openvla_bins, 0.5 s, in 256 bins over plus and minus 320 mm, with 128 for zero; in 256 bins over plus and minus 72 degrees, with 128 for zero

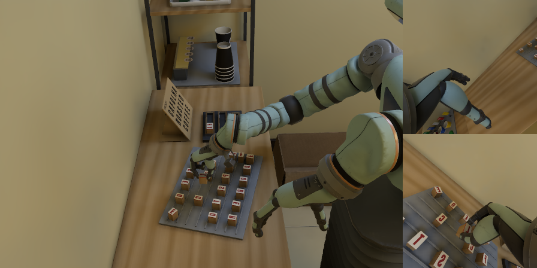R 4 121 1187, 5 79 61, -96 -13 25, 7, tips 12 25 104, 14 53 105, 5 37 59. L 140 143 634, 6 78 62, 100 -3 -6, 81, tips 13 10 103, 18 -89 104, 3 -89 105. Base. Camera 903, -6 -78 -62

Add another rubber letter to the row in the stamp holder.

131 101 155 128 122 123 0 128 128 128 128 128 128 128 128 127 128 128 128 128 128 128 255 128 128 128 128 128 128 128 128 128 128 128 128
